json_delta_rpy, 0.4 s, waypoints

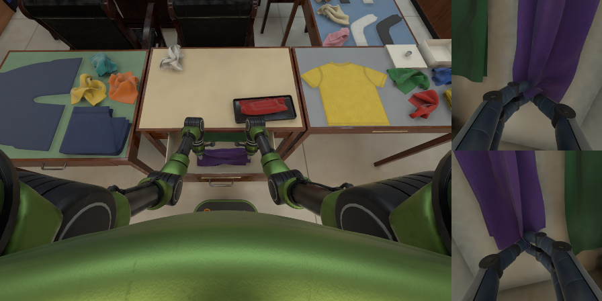R 451 -130 672, 9 0 -100, 99 -9 9, 0, tips 0 -5 146, 12 5 148, -12 3 147. L 450 137 672, 9 0 -100, -99 -9 -8, 0, tips 0 5 145, 12 -4 148, -12 -1 147. Base. Head 0 69. Camera 90 0 1638, 36 0 -93, 0 -100 0

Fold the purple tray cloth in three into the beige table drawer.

{"right": {"position": {"x": 6.4, "y": 0.1, "z": -8.5}, "rotation": {"roll": 0.0, "pitch": 0.2, "yaw": 0.0}, "thumb": {"thumb_x": 0.0, "thumb_y": 14.9, "thumb_z": -7.7}, "index": {"index_x": 0.0, "index_y": -13.1, "index_z": -6.3}, "middle": {"middle_x": 0.0, "middle_y": -11.1, "middle_z": -5.3}}, "left": {"position": {"x": 6.3, "y": -1.0, "z": -9.1}, "rotation": {"roll": 0.0, "pitch": 0.3, "yaw": 0.0}, "thumb": {"thumb_x": 0.0, "thumb_y": -13.5, "thumb_z": -6.4}, "index": {"index_x": 0.0, "index_y": 13.4, "index_z": -6.6}, "middle": {"middle_x": 0.0, "middle_y": 11.6, "middle_z": -6.0}}, "base": {"forward": 0.3, "left": 0.1, "turn_left": 0.0}, "head": {"pan": 0.3, "tilt": 0.0}}
